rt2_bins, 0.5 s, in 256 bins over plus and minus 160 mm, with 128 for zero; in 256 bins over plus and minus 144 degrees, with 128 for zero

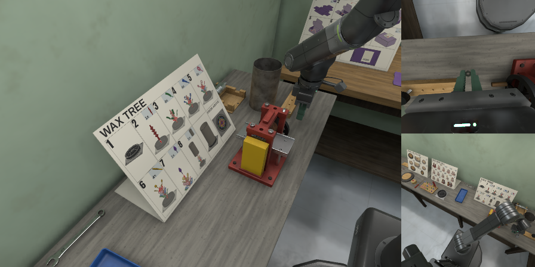R 415 -386 55, 0 0 -100, -3 100 0, 12. Camera 327 355 626, 42 -59 -69, -84 -54 -5

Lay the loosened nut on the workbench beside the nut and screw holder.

0 128 127 99 128 128 127 241
